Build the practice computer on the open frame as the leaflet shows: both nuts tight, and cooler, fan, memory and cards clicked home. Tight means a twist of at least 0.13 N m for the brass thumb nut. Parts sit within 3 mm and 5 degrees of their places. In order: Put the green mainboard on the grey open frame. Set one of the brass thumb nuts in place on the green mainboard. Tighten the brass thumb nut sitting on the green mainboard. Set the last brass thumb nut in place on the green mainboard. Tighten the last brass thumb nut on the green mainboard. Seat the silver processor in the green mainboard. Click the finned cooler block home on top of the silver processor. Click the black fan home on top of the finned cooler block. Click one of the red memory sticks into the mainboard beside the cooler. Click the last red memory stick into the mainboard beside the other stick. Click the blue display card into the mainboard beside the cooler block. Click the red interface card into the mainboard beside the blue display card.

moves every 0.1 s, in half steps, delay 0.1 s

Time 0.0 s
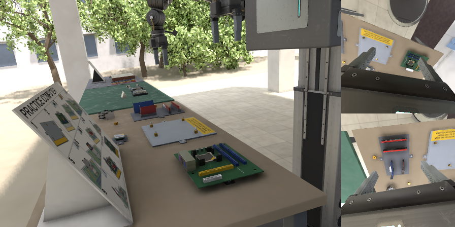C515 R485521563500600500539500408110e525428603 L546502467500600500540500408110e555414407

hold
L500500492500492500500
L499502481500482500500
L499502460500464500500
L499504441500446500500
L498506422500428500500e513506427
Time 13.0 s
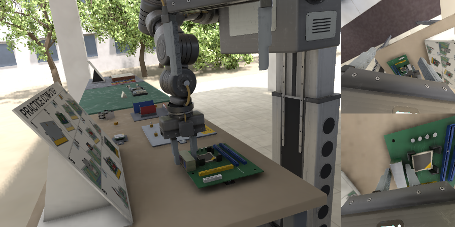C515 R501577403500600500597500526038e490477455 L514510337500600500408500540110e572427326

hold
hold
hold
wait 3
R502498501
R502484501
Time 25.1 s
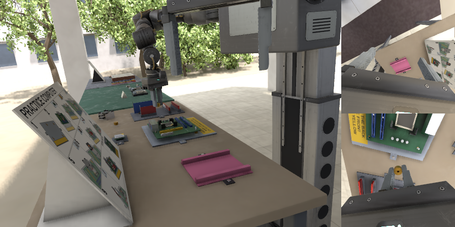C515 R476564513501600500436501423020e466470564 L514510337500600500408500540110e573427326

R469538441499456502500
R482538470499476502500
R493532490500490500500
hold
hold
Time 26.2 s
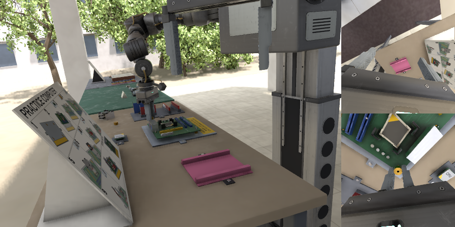C515 R470573502501600500459501409020e463476555 L514510337500600500408500540110e573427326

R498510501
R500510500
R500510500
R500508500
R500502500498500499500
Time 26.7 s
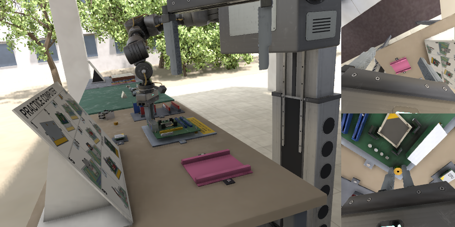C515 R470576502500600500459500409020e463478555 L514510337500600500408500540110e573427326

hold
hold
hold
R502500499500550500500
R502500499498600499500
R502500499498624499500e503506505
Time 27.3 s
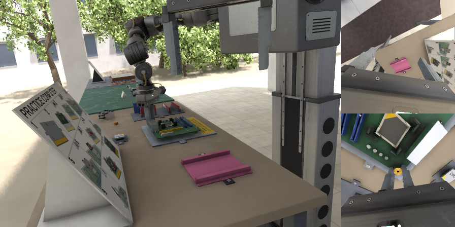C515 R470577502500600500449500414020e463478555 L514510337500600500408500540110e573427326

R501500498498626499500
R501498498500626500500
R501498498500626500500
R501498498500628500500
R501498498499628502500e501504502
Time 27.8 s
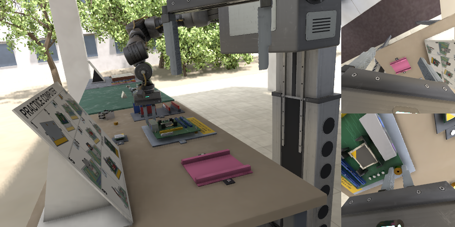C515 R470577503500600500400500508020e464481556 L514510337500600500408500540110e572427326

R501498498499626502500
R501498498500626500500
R501498498500624500500
R501498498499624502500e501506502
R500498500499628502500
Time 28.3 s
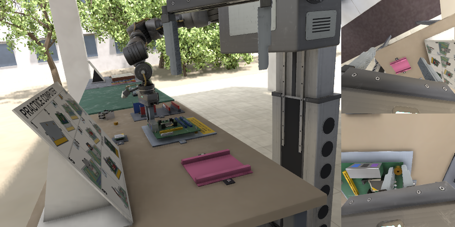C515 R470577502500600500464500593020e465483557 L514510337500600500408500540110e572427326

R500498500500626500500
R500498500500626500500e497490495
R500498500500626500500
R500498500500626500500e498492499
R500498500500626500500
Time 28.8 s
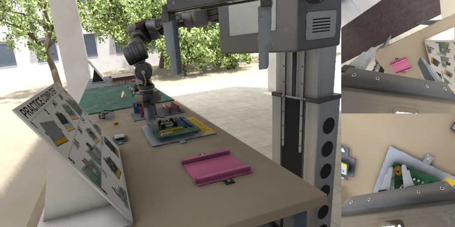C515 R470577502500600500569500573020e465483557 L514510337500600500408500540110e572427326

R500498500500626500500
R500498500500626500500e502506501
R500498500500626500500e497488497
R500498500500626500500
R500498500500628500500e499496502
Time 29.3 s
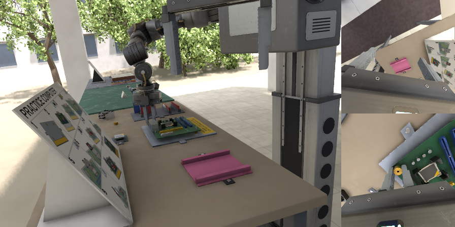C515 R470577502500600500595500470020e465483557 L514510337500600500408500540110e572427326

R502498501500618500510
R502498501500582500500
R502498501500532500500
R500498500500462500500
R500500500500408500500e497492495
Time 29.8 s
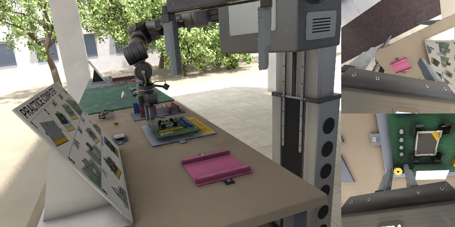C515 R470577502500600500544500410030e465483558 L514510337500600500408500540110e572427326

R500500500500380500500
R500500500500374500500
R500500500500372500500e497492495
R500500500500372500500
R500500500500372500500
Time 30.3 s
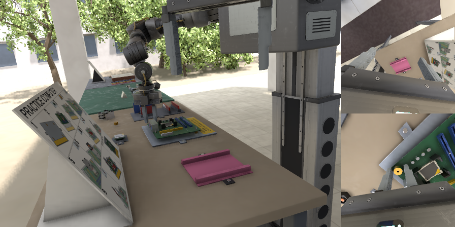C515 R470577502500600500599500486030e464482557 L514510337500600500408500540110e572427326

R500500500500374500500e497488497
R500500500500374500500
R502500501500372500500
R502498501500372500500e497490495
R500498500500374500500
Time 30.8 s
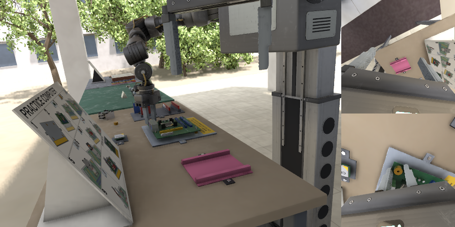C515 R470577502500600500555500584030e464479556 L514510337500600500408500540110e572427326

R500500500500374500500
R500500500500374500500e497492495
R500500500500374500500
R500500500500374500500e497488497
R502500501500374500500
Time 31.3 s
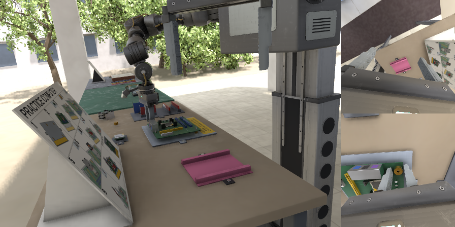C515 R470577502500600500449500586030e463477554 L514510337500600500408500540110e572427326

R500498500500374500500e497488495
R500500500500374500500
R500500500500374500500e497488495
R500500500500374500500
R500498500500374500500
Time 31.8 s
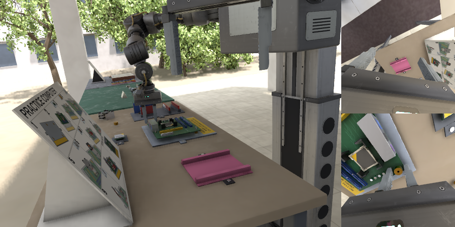C515 R470577502500600500402500479030e462474553 L514510337500600500408500540110e572427326

R500500500500374500500e497488495
R500500500500380500483
R500500500500424500500
hold
hold
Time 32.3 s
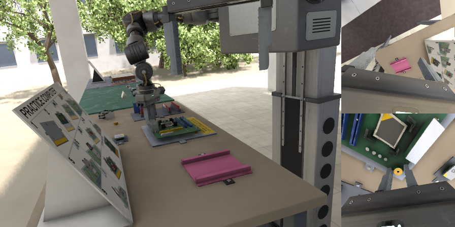C515 R470577502500600500454499411026e462472552 L514510337500600500408500540110e572427326

R500500500500500500500
hold
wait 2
R500500500500550500500
R500500500500600500500
R500500500500624500500e501506504
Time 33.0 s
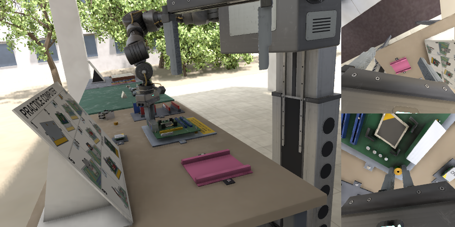C515 R470577502500600500445500416019e462472552 L514510337500600500408500540110e572427326

R500500500500624500500
R500500500500626500500
R500500500500624500500
R500500500500624500500e501504504
R500500500500624500500
